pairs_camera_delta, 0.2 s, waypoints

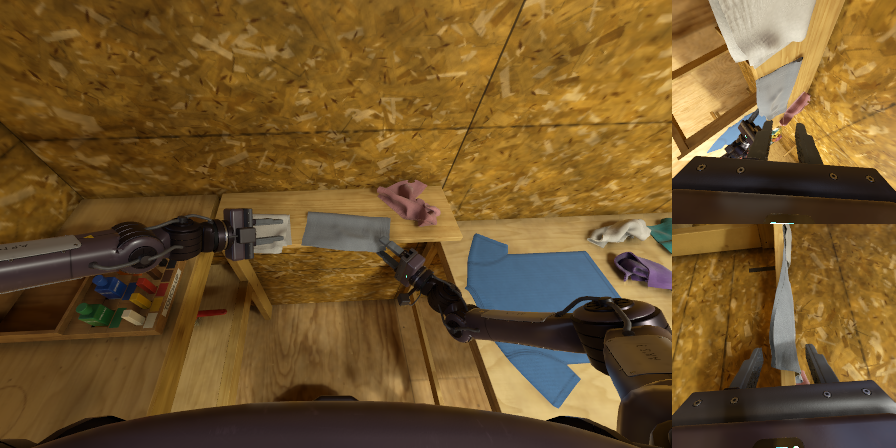R 137 68 771, -67 -57 47, -1 -62 -78, 56. L -144 15 646, 73 -7 68, 0 -99 -10, 30. Base. Head 0 52. Camera 1635, 0 -62 -79

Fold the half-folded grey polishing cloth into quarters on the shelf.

R: position x=+0 y=-9 z=+6 rotation rx=+0.0 ry=+0.1 rz=+0.0 grip=-6 | L: position x=+0 y=+0 z=+0 rotation rx=+0.0 ry=+0.0 rz=+0.1 | base forward=+0 left=+0 turn_left=+0.0 | head pan=-0.1 tilt=+0.0
